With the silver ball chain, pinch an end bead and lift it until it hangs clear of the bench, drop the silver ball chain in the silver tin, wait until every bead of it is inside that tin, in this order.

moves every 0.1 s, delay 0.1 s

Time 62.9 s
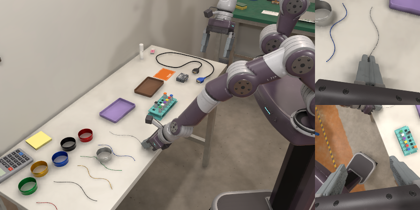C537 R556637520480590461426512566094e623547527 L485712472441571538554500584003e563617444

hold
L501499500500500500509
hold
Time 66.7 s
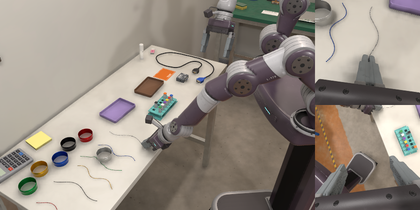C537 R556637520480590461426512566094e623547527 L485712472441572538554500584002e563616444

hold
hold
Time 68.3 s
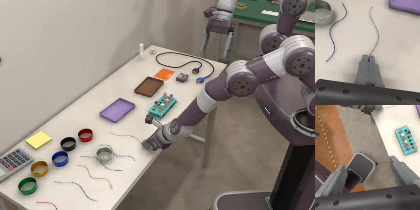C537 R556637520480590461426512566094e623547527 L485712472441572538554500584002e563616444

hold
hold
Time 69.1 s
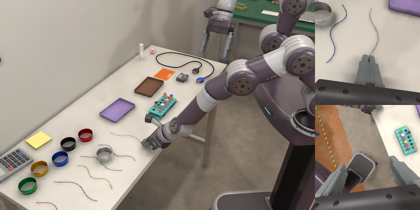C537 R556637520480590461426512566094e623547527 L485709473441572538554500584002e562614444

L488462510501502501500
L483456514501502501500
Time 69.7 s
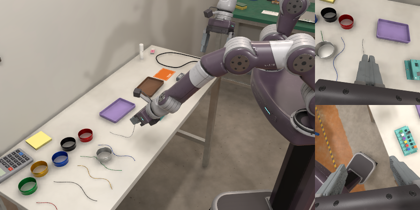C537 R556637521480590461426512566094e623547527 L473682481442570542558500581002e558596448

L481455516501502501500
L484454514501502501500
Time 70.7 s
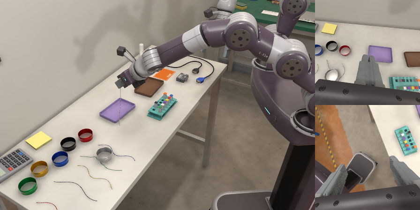C537 R556637521480590461426512566094e623547527 L463650489443568545562500578002e557582450

hold
hold
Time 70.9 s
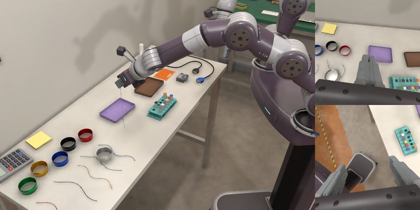C537 R556637521480590461426512566094e623547527 L463650489443568546562500578002e557582450

hold
hold
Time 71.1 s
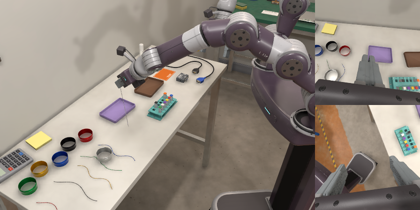C537 R556637521480590461426512566094e623547527 L463650489443568546562500578002e558582450

L501499499
hold
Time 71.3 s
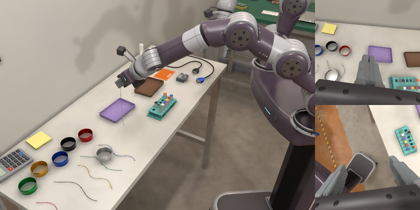C537 R556637521480590461426512566094e623547527 L463650489443568546562500578002e557582450

hold
L500499497
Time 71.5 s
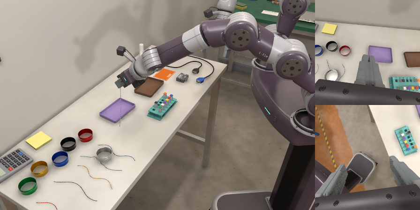C537 R556637521480590461426512566094e623547527 L463650489443568546562500578002e557582450

L498499494
L495499488500499501500
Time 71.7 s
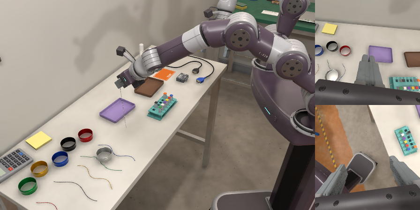C537 R556637521480590461426512566094e623547527 L462650488443568546562500578002e557582449

L492499483
L489498477501498500500
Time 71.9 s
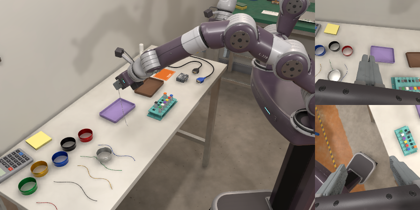C537 R556637521480590461426512566094e623547527 L461650485442568545562501579002e556583448

L485498471501497500500
L482499466500497501500
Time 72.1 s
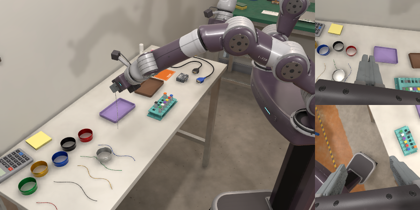C537 R556637521480590461426512566094e623547527 L457650479441568544560500580002e555585445

L481499464500496501500
L482499465501496501500
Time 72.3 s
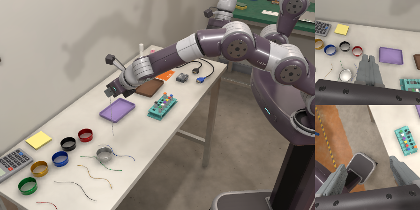C537 R556637520480590461426512566094e623547527 L453650471440567543558500582002e552587441

L484499469500497501500
L488501475500497501500
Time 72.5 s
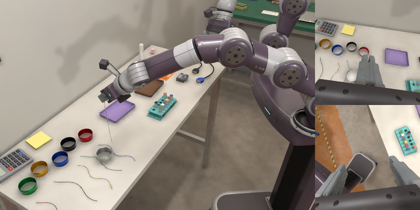C537 R556637520480590461426512566094e623547527 L449650464439567542556500583002e551590438

L491504481
L494513487
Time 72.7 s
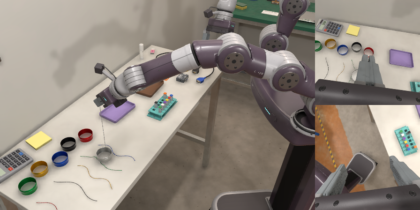C537 R556637520480590461426512566094e623547527 L447651459438567541555500584002e549593436

L496521492500499500500
L499530496
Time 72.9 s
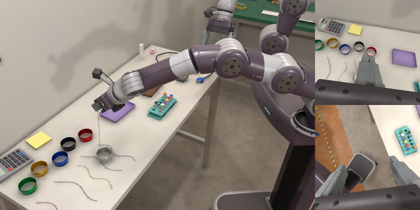C537 R556637520480590461426512566094e623547527 L446656458438567541554500584002e548596435

L501536499
L501538500
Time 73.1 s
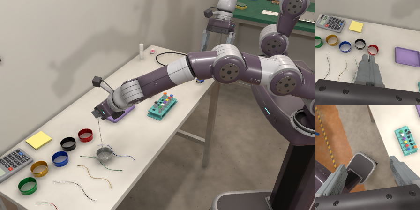C537 R556637520480590461426512566094e623547527 L446664457438567540554500584002e546601435

L502539500
L501539500
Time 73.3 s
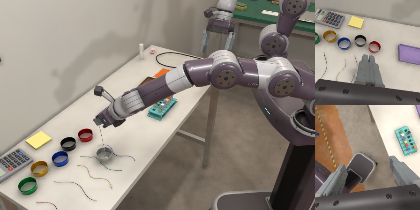C537 R556637520480590461426512566094e623547527 L446673457438567540554500584002e545606435

L502539500
L501539500
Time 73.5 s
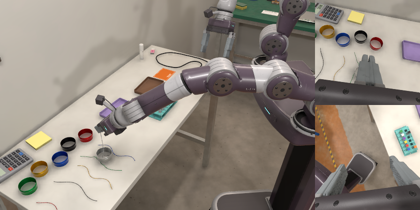C537 R556637520480590461426512566094e623547527 L446682458438567540554500584002e544612435

L501539499
L501538499
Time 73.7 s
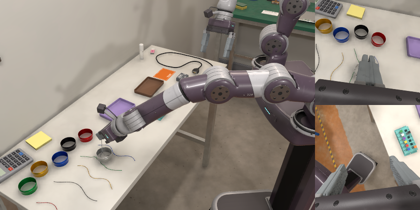C537 R556637520480590461426512566094e623547527 L446691457438567540554500584002e543619435

L501536500
L501532500
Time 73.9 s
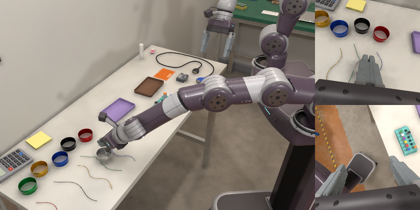C537 R556637520480590461426512566094e623547527 L446699457438567540554500584002e543627435

L502526500
L501516500
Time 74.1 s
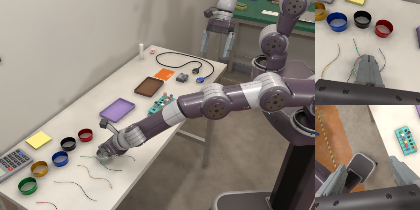C537 R556637520480590461426512566094e623547527 L446705457438567540554500584002e543633435

L500506500
L501501500
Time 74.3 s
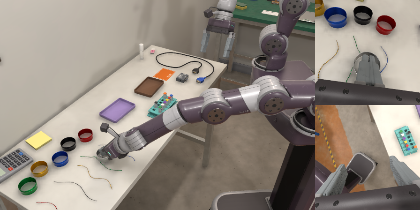C537 R556637520480590461426512566094e623547527 L446707457438567540554500584002e543636435

hold
hold
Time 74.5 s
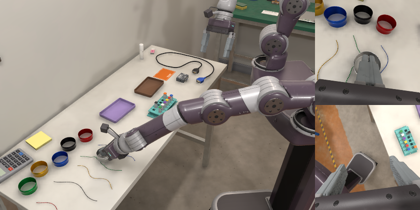C537 R556637520480590461426512566094e623547527 L446707457437567540554500584002e543636435

hold
L501499500500500500510
hold
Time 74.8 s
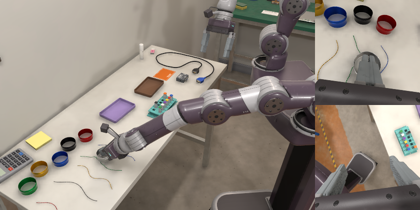C537 R556637520480590461426512566094e623547527 L446707457437567540554500584004e543636435

hold
hold
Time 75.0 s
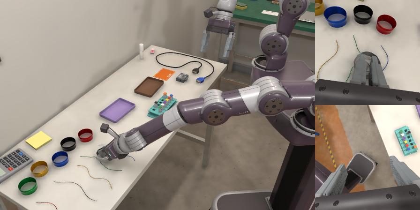C537 R556637520480590461426512566094e623547527 L446707458438567540554500584012e543636435

L502497499
L502492499
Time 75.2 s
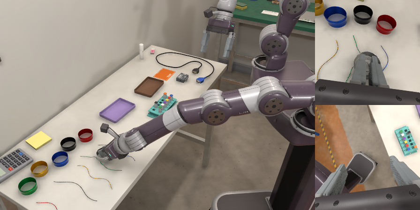C537 R556637520480590461426512566094e623547527 L446707458438567540554500584012e543636435

L502483499500500501516
L506467497
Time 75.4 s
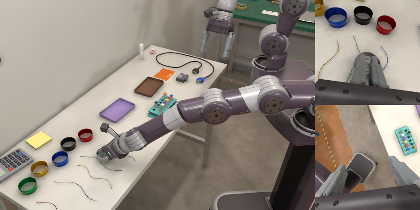C537 R556637520480590461426512566094e623547527 L446705457437567540554500584012e543632435

L510453494500500500530
L515450491
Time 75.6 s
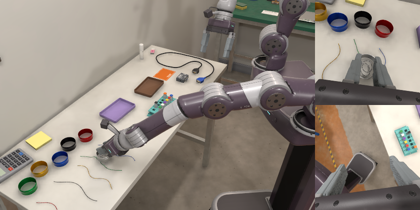C537 R556637520480590461426512566094e623547527 L447697456436566540554500584042e544620434

L518457490500500499516
L514471492
